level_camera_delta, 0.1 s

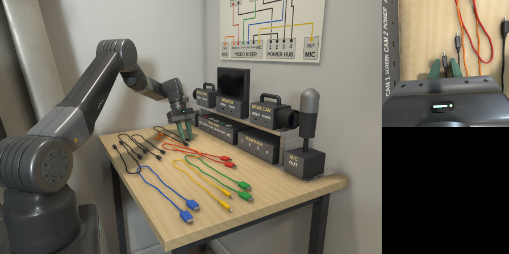R -27 359 1123, 24 89 -39, -85 0 -53, 26. Base. Camera 375, -1 27 96, 100 3 0

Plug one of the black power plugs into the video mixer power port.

R500500500500500500474 B500500500
